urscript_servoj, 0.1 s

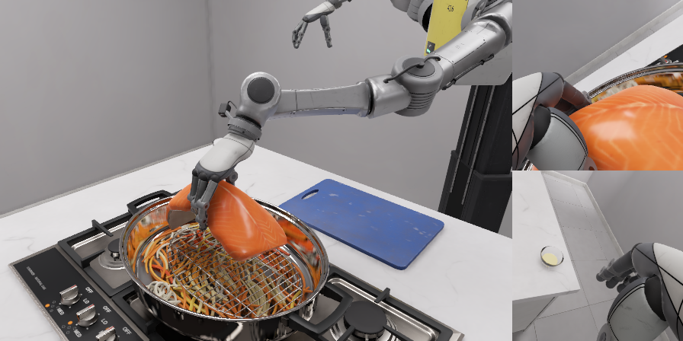R joints 93 79 -73 131 -107 77 -104, 500 -201 373, 0 0 -100, 100 0 0, 104, tips 9 -10 133, 25 112 135, 7 113 135, -11 113 131. L joints 55 47 -38 41 32 -62 58, 810 629 184, 4 2 -100, -64 -77 -5, 53, tips 12 -8 134, 25 -78 136, 7 -75 137, -12 -106 131. Torso joints 919. Camera 746 1274 578, -2 -90 -44, -100 2 1
servoj([1.6201, 1.3812, -1.2799, 2.2788, -1.8608, 1.3355, -1.8111]) # right
rq_move(0) # right
set_thumb([0.009, -0.010, 0.133]) # right
set_index([0.025, 0.112, 0.135]) # right
set_middle([0.007, 0.113, 0.135]) # right
set_ring([-0.011, 0.113, 0.131]) # right
servoj([0.9682, 0.8232, -0.6680, 0.7223, 0.5640, -1.0735, 1.0101]) # left
rq_move(125) # left
set_thumb([0.012, -0.008, 0.134]) # left
set_index([0.025, -0.078, 0.136]) # left
set_middle([0.007, -0.075, 0.137]) # left
set_ring([-0.012, -0.106, 0.131]) # left
set_torso([0.919])

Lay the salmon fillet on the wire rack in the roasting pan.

servoj([1.6194, 1.3842, -1.2795, 2.2813, -1.8603, 1.3341, -1.8107]) # right
servoj([0.8985, 0.8117, -0.6651, 0.6995, 0.5343, -0.9857, 1.0325]) # left
rq_move(162) # left
set_thumb([0.013, -0.020, 0.134]) # left
set_index([0.025, -0.072, 0.135]) # left
set_middle([0.007, -0.069, 0.136]) # left
